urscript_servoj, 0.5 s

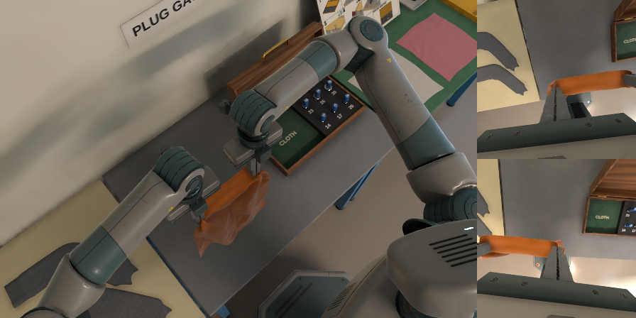R joints 101 23 -80 115 -74 99 -79, 480 -45 314, -1 -1 -100, -12 -99 1, 2. L joints 101 36 -79 120 -74 100 -98, 486 136 313, 0 0 -100, -8 -100 0, 2. Torso joints 714. Base. Camera 200 233 1176, 34 -28 -90, -68 -73 -3
servoj([1.7664, 0.3999, -1.3892, 2.0037, -1.2924, 1.7320, -1.3804]) # right
rq_move(251) # right
servoj([1.7618, 0.6211, -1.3818, 2.0938, -1.2893, 1.7479, -1.7073]) # left
rq_move(250) # left
set_torso([0.714])
set_base([0.000, 0.000, 0.0000])

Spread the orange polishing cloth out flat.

servoj([1.7376, 0.4109, -1.4061, 2.0271, -1.3364, 1.7124, -1.3780]) # right
rq_move(250) # right
servoj([1.7283, 0.6289, -1.3931, 2.1014, -1.3225, 1.7278, -1.7148]) # left
rq_move(254) # left
set_base([0.000, 0.000, 0.0004])
